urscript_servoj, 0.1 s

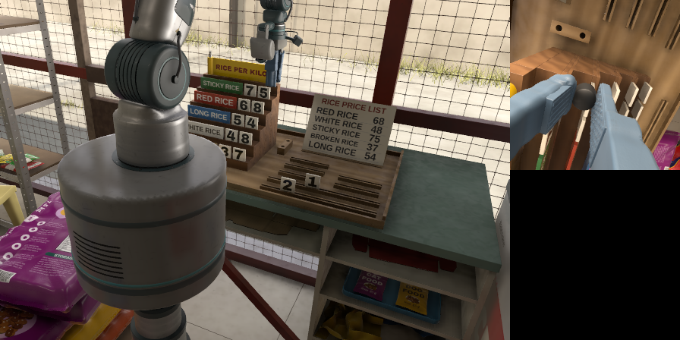R joints 6 28 103 -1 48 -96, 566 -56 259, 0 -1 -100, -100 -1 0, 20. Torso joints 261. Base. Camera -620 -513 594, 82 35 -45, 41 -91 5
servoj([0.0999, 0.4931, 1.7972, -0.0112, 0.8461, -1.6742])
rq_move(199)
set_torso([0.261])
set_base([0.000, 0.000, 0.0000])

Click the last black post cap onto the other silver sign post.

servoj([0.0082, 0.4719, 1.7609, -0.0002, 0.9133, -1.5897])
rq_move(227)
set_base([0.000, 0.000, -0.0001])
